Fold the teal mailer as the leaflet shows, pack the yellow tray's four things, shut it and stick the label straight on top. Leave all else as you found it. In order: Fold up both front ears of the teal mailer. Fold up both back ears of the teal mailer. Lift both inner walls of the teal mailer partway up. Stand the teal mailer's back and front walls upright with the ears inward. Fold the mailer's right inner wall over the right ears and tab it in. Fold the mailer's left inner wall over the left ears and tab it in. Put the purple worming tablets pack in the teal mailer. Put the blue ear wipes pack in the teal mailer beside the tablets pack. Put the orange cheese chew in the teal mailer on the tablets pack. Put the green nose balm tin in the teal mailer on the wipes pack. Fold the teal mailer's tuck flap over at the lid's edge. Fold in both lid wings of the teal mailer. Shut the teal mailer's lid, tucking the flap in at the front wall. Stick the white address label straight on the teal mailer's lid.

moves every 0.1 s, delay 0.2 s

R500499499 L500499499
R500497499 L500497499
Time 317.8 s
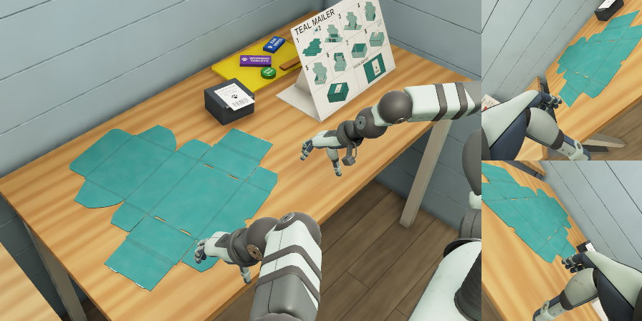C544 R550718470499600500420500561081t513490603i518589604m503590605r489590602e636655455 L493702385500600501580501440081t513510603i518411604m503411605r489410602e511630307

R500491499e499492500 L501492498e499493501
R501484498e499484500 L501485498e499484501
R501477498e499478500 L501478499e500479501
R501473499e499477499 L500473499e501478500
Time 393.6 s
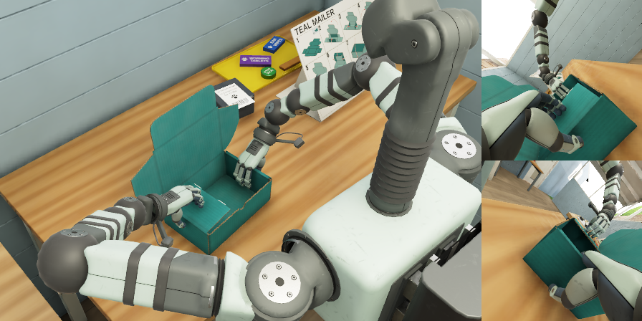C544 R507745482489599488436483425013t513526602i520552605m503552605r490553602e575658482 L471729440523593527440536429042t513490605i518436605m504434605r489429602e439652354

Rt500498501i499503500m500504500r500504500 L505506505t500506500i500487501
Rt499497502i499504500 Lt500507500i500484501
Rt499497502i498504500m500504500 Lt500503500
Rt500498502i499502501r499501500 Li500500499
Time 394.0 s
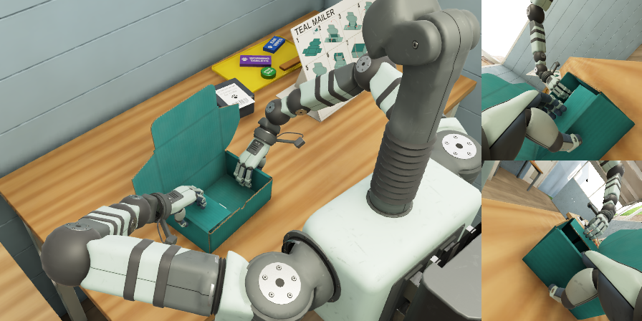C544 R507745482488598487436483426017t513525603i519554605m503555605r490556602e575658482 L472731441521594526439533428052t513494604i518429606m504431605r489429602e440652357

Rt500498501 Lt500493500i500503500m500501500r500503500
L501502499t501484499i500508500m500504499r500505500
Lt501476497i500511500m500507499
hold
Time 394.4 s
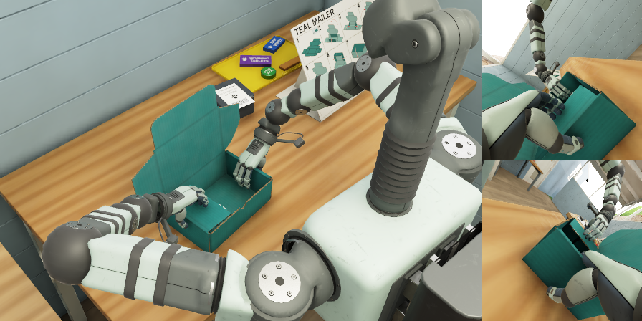C544 R507745482488599488435483426022t513522604i518557606m503557605r489557602e575658482 L472731441521594526439534428052t512494604i518429605m504430605r489432602e440652357

Lt501485499i500503500m500503500
Lt501493500i500496500m500499500
Lt501495500i500495500
L502501502500500501500m500498500
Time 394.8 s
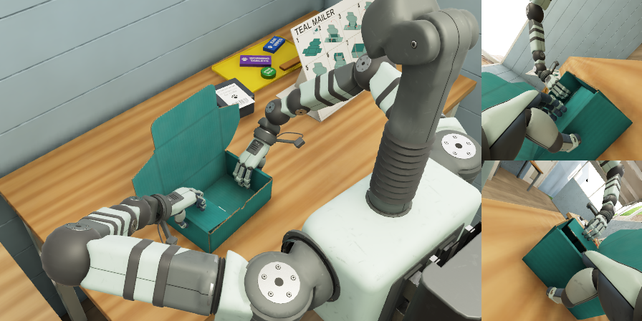C544 R507745482488599487435483426022t513522604i518556606m503557605r489557602e576658482 L472731440521594526439533428043t512490604i518435605m504434605r489434602e440652356

L502505501496500503500
L503508501493500506500
L503510501491500507500e504495515
L502512500491500507500t501494500
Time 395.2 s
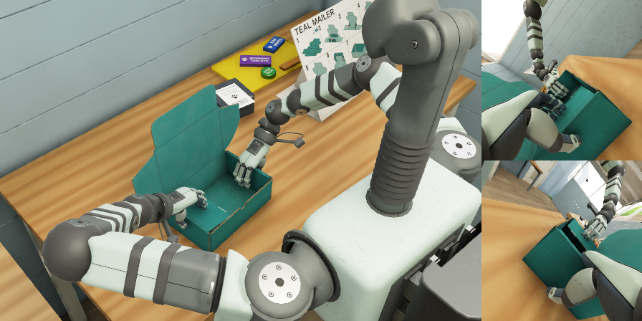C544 R507745482488599488435483426022t513522604i518556606m503557605r489557602e576658482 L472732441517596521438527426047t512491604i518431605m504432604r489434602e440650359

L501513500492500507500
L501512499492500506500m500501501
L501511499492500506500
L500510499492500507500t501491500i500504500m500505501r500501500
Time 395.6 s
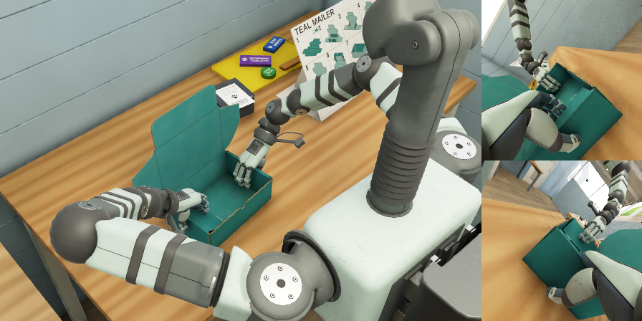C544 R507745482488599487435483426022t513522604i518556606m503557605r489557602e575658482 L472736441507599509436512424046t512490604i518431605m504432605r489434602e442648365

L500510499492500507500t501490500m500505500r500503500
L500509498492500506500t501489499i500505499m500505499
L499509498494500504500t501487498i500505499m500504499r500504500
L499509498t501486498i500505499m500504500r500504500
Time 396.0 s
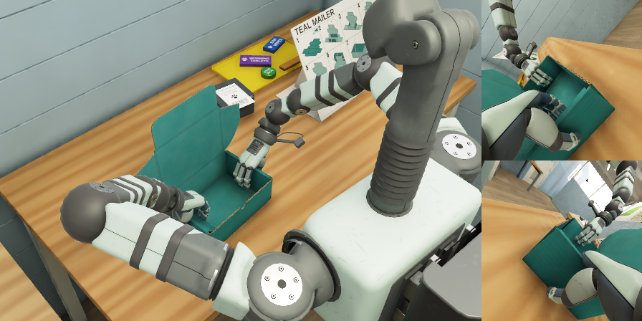C544 R507745482488599488435483426022t513522604i518556606m503557605r489557602e575658482 L472739440498600498436497423039t512487604i518435605m503436605r489436602e445645372

L499509498t501486498i500505500m500504500
R501506497 L499508498t501485498i500505500m500504500r500502500
L499507498501500499500t501484497i500505499m500503500r500502500
L499506497503500497500t502483497i500505499m500504500r500503500
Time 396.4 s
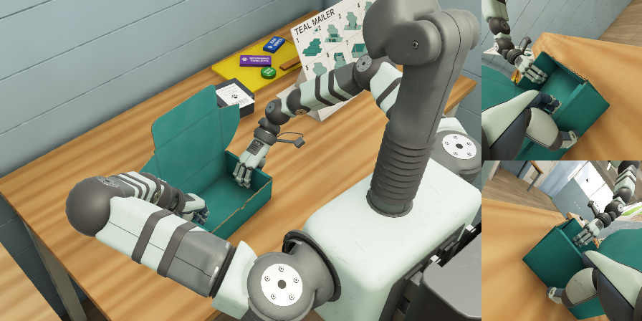C544 R507745482489599488435483426022t513522604i518556606m503557605r489557602e575658482 L471741439496600496436495424030t512483604i518440605m504441604r489440602e446645373

L499504497506500495500t502482496i500505499
L498502497507500494500t502482496i500505499m500504500r500503500
L499501497508500493500t502483496i500506499m500504499
L499501498507500494500t502483496i500507499m500505499r500503499
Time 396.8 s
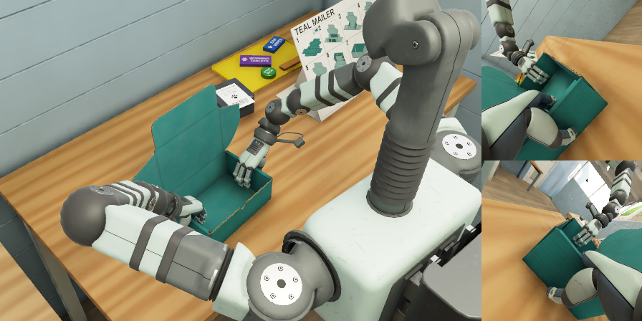C544 R507745482489599487435483426022t513522604i518556606m503557605r489557602e575658482 L470742438502600503436503423022t513478603i518443604m504442605r489443602e443648368

L500500498503500498500t502483495i499508498m500506498r500504499
L501501499498500502500t502483495m500506498
L501501500494500505500t502480494i499511497m500509497
L501501500491500507500t502479493i500512496r501504499
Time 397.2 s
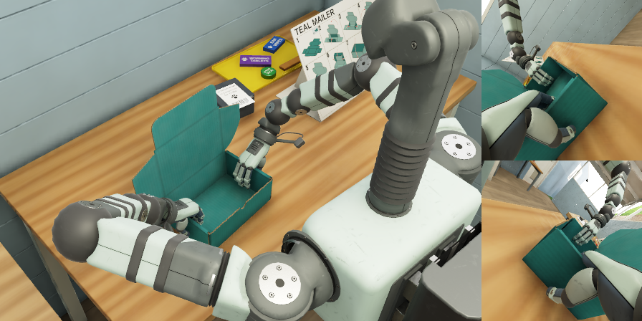C544 R507745482488599487435483426022t513522604i518556606m503557605r489557602e576658482 L470742438504600506436507424020t512476603i517444604m503443605r489443602e442649366

L501501500490500508500t503478492i500513496m500510497
L500502499490500508500t503476491r501504499
L500502499492500507500t503475490
L500502499492500506500t503473489
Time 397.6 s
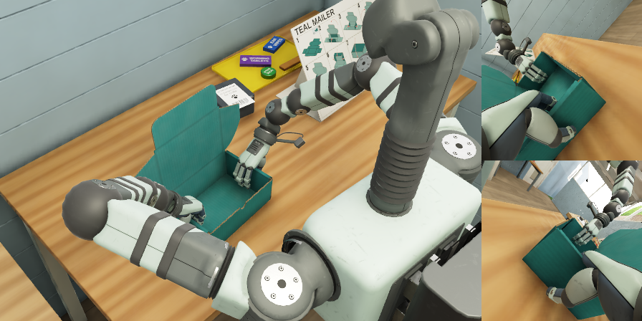C544 R507745482488599487435483426022t513522604i518556606m503557605r489557602e576658482 L470741438494600494436492424018t512476604i517446604m503445604r490445602e446644373

L500502499492500506500t503471487i500512496m501509497
L500502499491500507500t504470487i500512496m501509498r500502500e510497517
L500501500491499508500t504470486
L502500500492499507500t503470486i499511497m500507499r500502500
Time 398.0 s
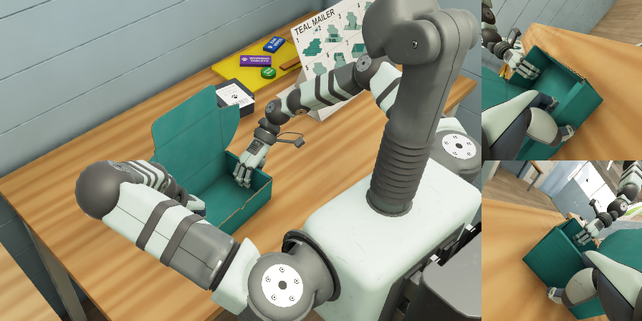C544 R507745482489599487435483426022t513522604i518556606m503557605r489557602e576658482 L469742438484597481437476426009t513472603i518451602m504450603r490448601e450641379

L502499501t503470485i499510496m500507498r500502499
L502499502t504471485i499511496m500507498r500503499
Lt504470484m500508497
Lt505469483i500512495
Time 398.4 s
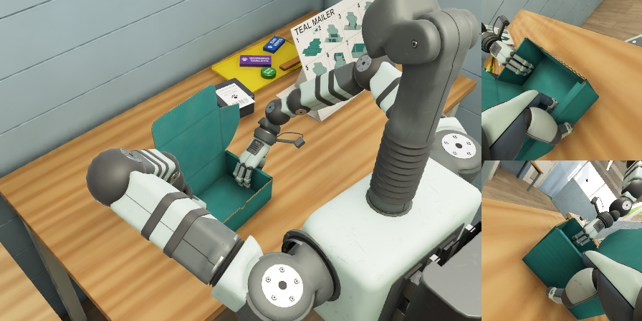C544 R507745482488599487435483426022t513522604i518556606m503557605r489557602e576658482 L469742437480595476439469427005t512470603i517453603m503452604r490450600e453640383

L501500502501500499500t505468482r500501500
L501504500507500494500t505467481i500513494m501509496r500501500
L501508498513500489500
L500511497516499487500
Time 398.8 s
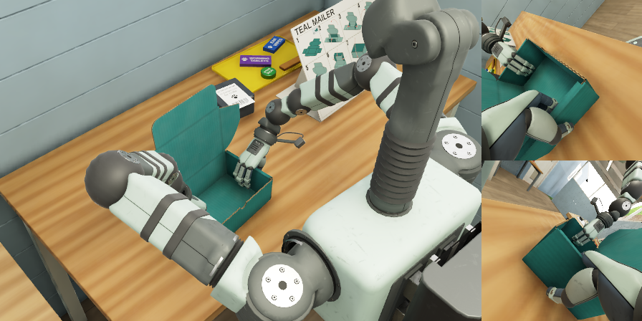C544 R507745482488599487435483426022t513522604i518556606m503557605r489557602e576658482 L470742437486598484437479425004t512470603i516454602m503453603r490452600e450641380

L500514497516500486500
L500517498515500486500
L500519498513500488500
L501519499508500493500
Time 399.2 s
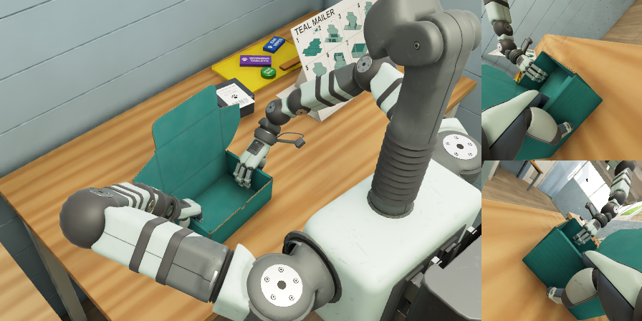C544 R508745482489599487435483426022t513522604i518556606m503557605r489557602e575658482 L469743437503600505436506423003t512469602i516454602m503453603r490452600e443649367

hold
hold
hold
L502517499t502489495i500501500m500501500r500501500
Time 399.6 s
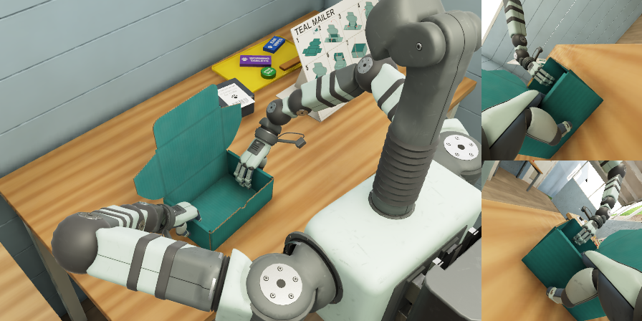C544 R508745482488598487435482426022t513522604i518556606m503557605r489557602e576659482 L469743437509599514437516424003t511467601i516452603m503452604r490450601e441653363

Lt498514501r500501500
Lt498516500i500501500m500501500
Lt499515501
Lt499510501
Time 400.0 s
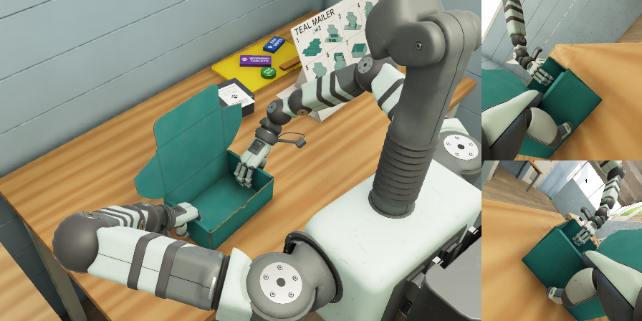C544 R508745482488598487435482426022t513522604i518556606m503557605r489557602e576659482 L470745438509599513437516424013t510478601i516452603m503452604r490451601e441654364

Lt500502502r500499500
Lt500498502
L499509497498500500500
Lt501498501
